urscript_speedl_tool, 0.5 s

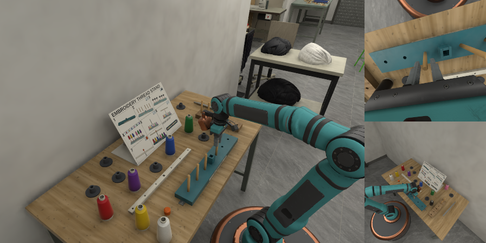R 184 772 939, -1 100 0, -54 -1 -84, 26. Base. Camera 883, 0 57 82, 100 -1 0

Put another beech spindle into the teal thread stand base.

speedl(in_tool([-0.033, -0.049, -0.083, 0.00, 0.00, 0.00]), a=5)
rq_move(196)
set_base([0.000, 0.000, 0.000])
